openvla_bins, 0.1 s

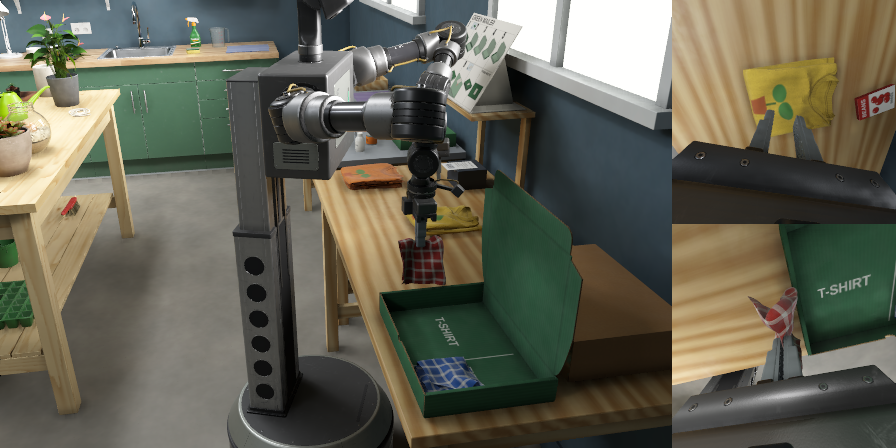R 204 41 1539, 2 91 41, 11 40 -91, 3. L 303 -148 1994, 11 90 42, 97 -2 -22, 28. Base. Camera 1658, -2 -91 -41

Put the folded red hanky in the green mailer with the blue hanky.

129 127 126 128 130 127 0 128 128 128 128 128 128 65 128 128 128
